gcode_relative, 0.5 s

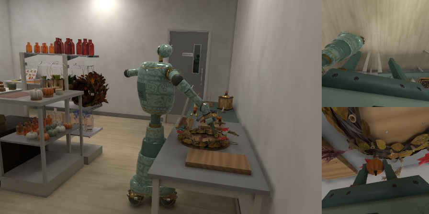R 151 -675 127, 37 -31 -88, 66 75 1, 42. L 195 500 324, 0 0 -100, 83 55 0, 80. Base. Camera -1072 -1949 683, 49 85 -22, 87 -49 4

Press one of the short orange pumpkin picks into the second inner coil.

T1 G91 G1 X-2.5 Y1.4 Z-4.6 A0.0 B0.0 C0.0 S32.2
